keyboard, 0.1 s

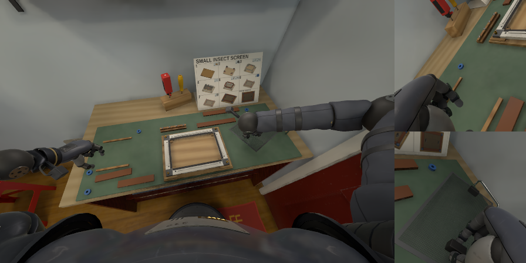R 253 558 369, 1 100 0, 77 -1 63, 2, tips 16 35 124, 16 59 126, 7 45 64, -10 42 57, -22 41 51. L -405 499 212, 0 100 0, -30 0 -96, 24, tips 15 -20 125, 15 -74 126, 6 -44 74, -10 -40 66, -21 -39 60. Base. Head 0 55. Camera 1456, 0 82 57, 100 0 0

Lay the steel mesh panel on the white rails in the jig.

R> a3 r4 s1 q4 x2 L> x1
